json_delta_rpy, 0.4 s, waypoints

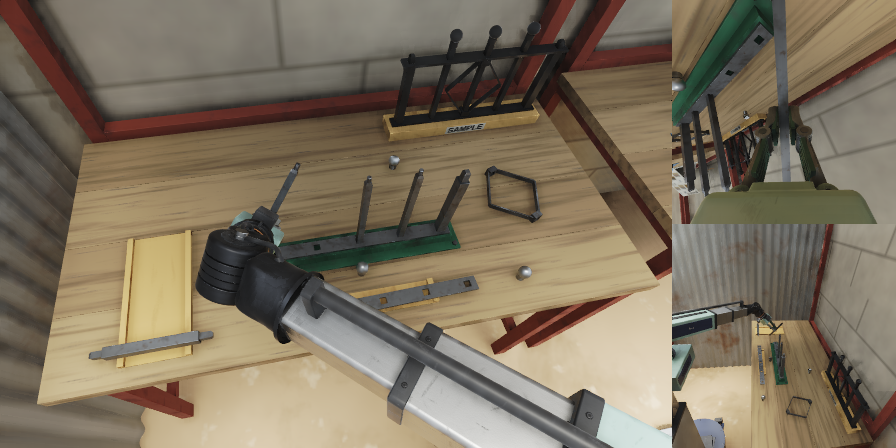R 495 -615 177, -16 -68 -71, 79 -52 32, 12. Base. Camera 461 -245 761, -12 -51 -85, -98 19 3

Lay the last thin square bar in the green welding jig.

{"arm": {"position": {"x": -52.6, "y": -2.9, "z": 9.7}, "rotation": {"roll": -13.0, "pitch": 15.8, "yaw": 12.6}, "grip": 0.00}}
